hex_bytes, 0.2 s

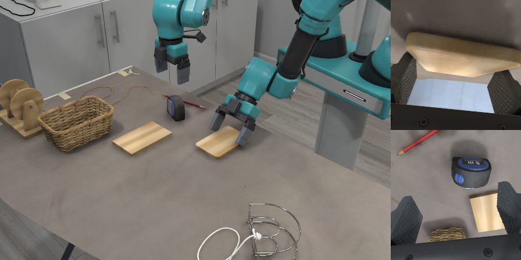R -70 573 1182, 1 100 1, 65 0 -76, 94. L 90 682 1016, -46 76 -46, 70 0 -71, 89. Camera 709, 0 55 83, 100 0 0

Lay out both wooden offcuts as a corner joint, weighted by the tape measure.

6739029268007E47BD00080C7FC808800800800000
